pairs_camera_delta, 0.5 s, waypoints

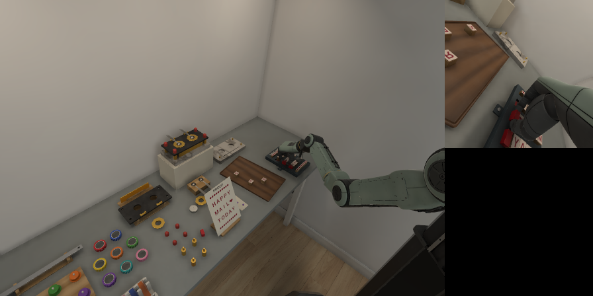R 361 75 1375, 9 66 74, -70 -49 52, 8, tips 20 37 148, 21 75 150, 8 54 76, -14 52 68. Base. Camera 931, 5 -79 -62

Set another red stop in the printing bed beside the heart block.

position x=-2 y=+1 z=+1 rotation rx=-1.3 ry=+0.7 rz=-1.0 grip=-8 thumb thumb_x=+3 thumb_y=+12 thumb_z=-3 index index_x=+2 index_y=-14 index_z=-4 middle middle_x=+0 middle_y=-1 middle_z=+1 ring ring_x=+0 ring_y=-1 ring_z=+0 | base forward=+0 left=+0 turn_left=+0.0
